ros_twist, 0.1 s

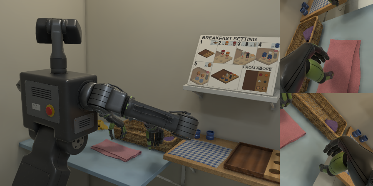R 440 -200 116, 1 1 -100, 98 21 1, 34, tips 15 22 125, 21 72 125, 4 71 125, -12 72 121, -27 74 109. L 468 52 89, -1 4 -100, -60 80 4, 35, tips 15 -22 124, 21 -71 125, 4 -72 125, -13 -72 121, -28 -74 109. Base. Camera -708 -872 707, 81 53 -23, 55 -83 2

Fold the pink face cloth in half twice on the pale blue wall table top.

right_twist: {linear: {x: 0.031, y: 0.080, z: -0.023}, angular: {x: 0.01, y: 0.00, z: -0.15}}
right_gripper: {position: 0.034}
right_thumb: {thumb_x: 0.000, thumb_y: 0.000, thumb_z: 0.000}
right_index: {index_x: 0.000, index_y: 0.000, index_z: 0.000}
right_middle: {middle_x: 0.000, middle_y: 0.000, middle_z: 0.000}
right_ring: {ring_x: 0.000, ring_y: 0.000, ring_z: 0.000}
right_little: {little_x: 0.000, little_y: 0.000, little_z: 0.000}
left_twist: {linear: {x: 0.021, y: 0.105, z: -0.003}, angular: {x: -0.15, y: -0.04, z: 0.70}}
left_gripper: {position: 0.035}
left_thumb: {thumb_x: 0.000, thumb_y: 0.000, thumb_z: 0.000}
left_index: {index_x: 0.000, index_y: 0.000, index_z: 0.000}
left_middle: {middle_x: 0.000, middle_y: 0.000, middle_z: 0.000}
left_ring: {ring_x: 0.000, ring_y: 0.000, ring_z: 0.000}
left_little: {little_x: 0.000, little_y: 0.000, little_z: 0.000}
cmd_vel: {linear: {x: 0.000, y: 0.000}, angular: {z: 0.00}}
